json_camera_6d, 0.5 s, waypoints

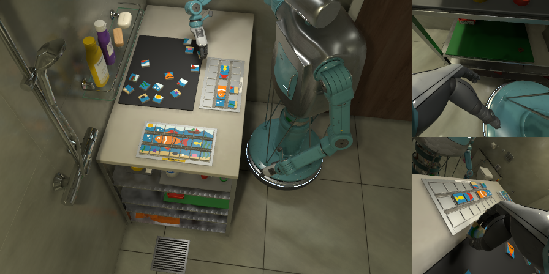R -18 -419 1882, 0 54 84, 25 81 -53, 36, tips 15 21 124, 21 71 126, 4 72 125. L 341 156 1977, 24 -11 96, 81 -52 -27, 96, tips 15 12 123, 21 -106 124, 4 -106 125. Base. Camera 2219, 0 -54 -84
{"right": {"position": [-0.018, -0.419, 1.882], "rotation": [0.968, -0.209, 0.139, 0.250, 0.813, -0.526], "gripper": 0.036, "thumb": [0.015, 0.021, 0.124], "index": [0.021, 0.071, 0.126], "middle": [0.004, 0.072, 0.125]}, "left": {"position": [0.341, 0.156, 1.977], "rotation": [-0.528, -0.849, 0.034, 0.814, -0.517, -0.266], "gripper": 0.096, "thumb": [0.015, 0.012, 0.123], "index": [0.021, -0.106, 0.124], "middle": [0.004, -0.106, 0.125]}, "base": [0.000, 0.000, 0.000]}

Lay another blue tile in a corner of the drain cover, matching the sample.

{"right": {"position": [0.074, -0.409, 1.875], "rotation": [0.659, -0.636, 0.401, 0.752, 0.551, -0.361], "gripper": 0.021, "thumb": [0.016, 0.032, 0.123], "index": [0.020, 0.064, 0.124], "middle": [0.004, 0.068, 0.124]}, "left": {"position": [0.341, 0.156, 1.977], "rotation": [-0.528, -0.849, 0.034, 0.814, -0.517, -0.266], "gripper": 0.096, "thumb": [0.015, 0.012, 0.123], "index": [0.021, -0.106, 0.124], "middle": [0.004, -0.106, 0.125]}, "base": [0.000, 0.000, 0.000]}
